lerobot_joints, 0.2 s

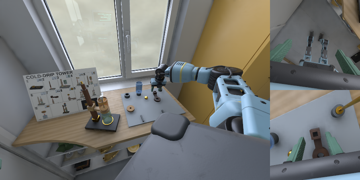R joints 120 87 -106 87 -100 68 45, 449 -649 62, 19 -17 -97, -67 -74 0, 51. L joints 130 27 -62 114 -62 115 -84, 350 105 352, 0 0 -100, 0 -100 0, 110. Torso joints 423. Base. Head -48 36. Camera 164 -65 516, 54 -60 -59, -74 -67 0
{"right_j1.pos": 119.9, "right_j2.pos": 86.7, "right_j3.pos": -106.0, "right_j4.pos": 86.6, "right_j5.pos": -99.6, "right_j6.pos": 67.9, "right_j7.pos": 44.7, "right_grip.pos": 46, "left_j1.pos": 129.9, "left_j2.pos": 27.1, "left_j3.pos": -62.1, "left_j4.pos": 113.7, "left_j5.pos": -61.6, "left_j6.pos": 114.5, "left_j7.pos": -83.8, "left_grip.pos": 100, "t1.pos": 422.5, "forward.pos": 0.0, "left.pos": 0.0, "turn_left.pos": 0.0, "pan.pos": -48.1, "tilt.pos": 36.0}

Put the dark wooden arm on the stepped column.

{"right_j1.pos": 118.6, "right_j2.pos": 86.0, "right_j3.pos": -106.5, "right_j4.pos": 85.7, "right_j5.pos": -99.6, "right_j6.pos": 66.2, "right_j7.pos": 44.8, "right_grip.pos": 46, "left_j1.pos": 129.9, "left_j2.pos": 27.1, "left_j3.pos": -62.2, "left_j4.pos": 113.7, "left_j5.pos": -61.6, "left_j6.pos": 114.5, "left_j7.pos": -83.8, "left_grip.pos": 100, "t1.pos": 422.5, "forward.pos": 0.1, "left.pos": 0.1, "turn_left.pos": 0.0, "pan.pos": -48.1, "tilt.pos": 36.0}
